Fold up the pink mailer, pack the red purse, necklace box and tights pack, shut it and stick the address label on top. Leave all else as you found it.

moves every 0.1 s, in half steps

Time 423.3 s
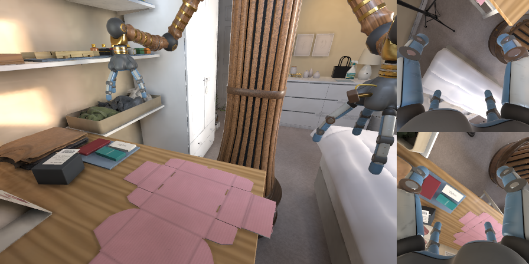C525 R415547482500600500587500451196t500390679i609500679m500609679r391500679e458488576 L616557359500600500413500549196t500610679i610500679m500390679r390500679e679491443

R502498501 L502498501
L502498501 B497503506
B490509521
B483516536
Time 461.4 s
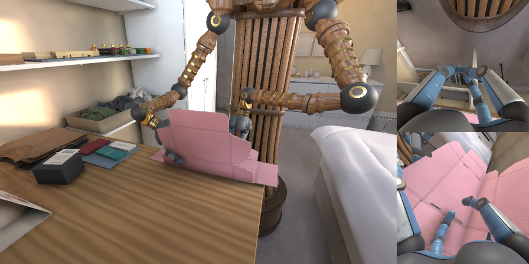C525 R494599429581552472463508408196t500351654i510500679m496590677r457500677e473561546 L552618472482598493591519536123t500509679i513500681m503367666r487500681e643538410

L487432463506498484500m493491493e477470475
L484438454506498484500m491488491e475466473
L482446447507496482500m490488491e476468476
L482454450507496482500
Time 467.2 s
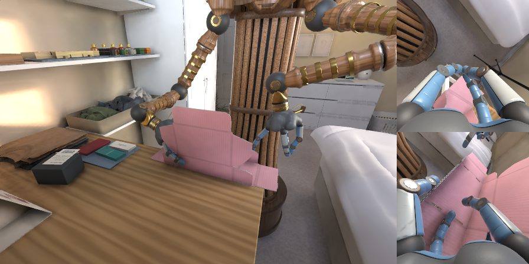C525 R495599429581552473464508407153t500416680i510500679m495588678r459500674e473561546 L596594416527596488588470463130t500509679i513499681m501360661r487499681e665486387

L492496445
L478498436e491482495
L466500444500498500500
Rt500485498m506499501r487501503 L455498472500488500500m498500500
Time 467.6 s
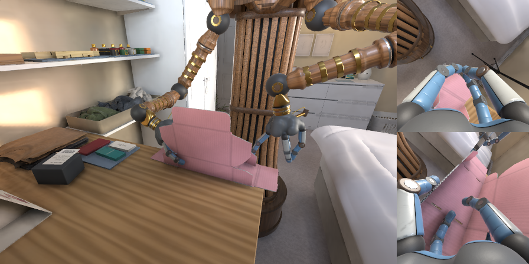C525 R495599429581552472463508407152t500416680i510500679m495588678r459500674e473560546 L591594404527596489588470463130t500509679i513499681m502360661r487499681e663483387

Rt500479496m511498502r483501504 L451498502500474500500m496499499
Rt500476494m512497503r483502504 L445500530499466502500m494499499
Rt500481494m512493502r483502504 L445500548499464502500m494497498e446536501
Rt500489497m507490501 L449500565499468502500m497496497
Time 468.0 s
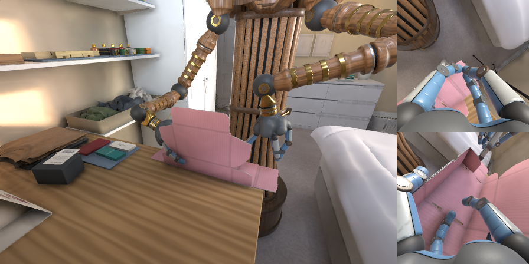C525 R494599429581552472463509408182t500388674i510500679m505590680r460501674e473561547 L580594409529596495594471483129t500509679i513499681m496361662r487499681e653490386

Rt500502503m500490500r483502504 L456498573500476500500m502496497
L467498575500486500500m507497498
Rt500522506m493499499r485500503 L481500568m510498499
Rt500531507m488501498r483499504 L492500540m510500499
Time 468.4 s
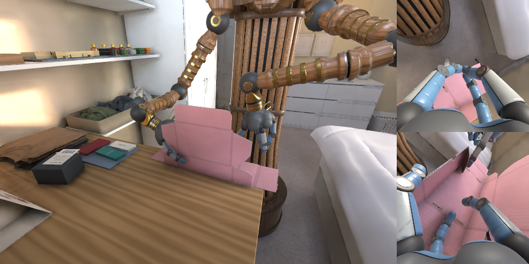C525 R494599429581551473464509407179t500389676i510500679m504587679r459502675e473561546 L572594424530596498595470495132t500509679i513499681m501358659r487499681e644496388

Rt500535506m488501498r483497504 L499496510m508502501
Rt500532503m489497498r483496504 L508480475m503504502
Rt500516501m496493499 L515462449m497504502e530458489
Rt500494500m503489501r483497503 L523446443502506501500m491504502
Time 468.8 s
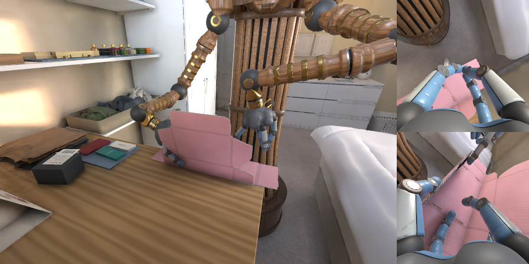C525 R495599429582551473464509407152t500420681i510500679m492591677r459500675e473561546 L573590420529596498595470495128t500509679i513499681m505362662r487499681e646493387

L530444447500510503500m493499500
Rt500482497m509496502r487501501 L541466435500516506500m498497498
Rt500476493m512496503r485503502 L552492418500522506500m501497498
Rt500474492m512494504r483504504 L559504411500524506500e576466507
